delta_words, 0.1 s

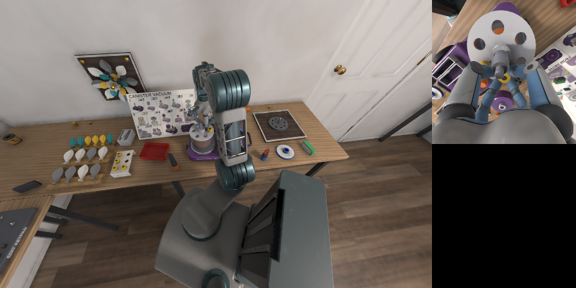R -59 566 596, 0 100 0, -16 0 99, 22, tips 0 -20 157, 21 0 157, 0 21 157, -20 0 157. Base. Head -69 52. Camera 778, 0 79 62, 100 0 0

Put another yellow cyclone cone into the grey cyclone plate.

R right 0 tipaway 0 close 15t500508496i486500493m502488494r512500494 B500500500
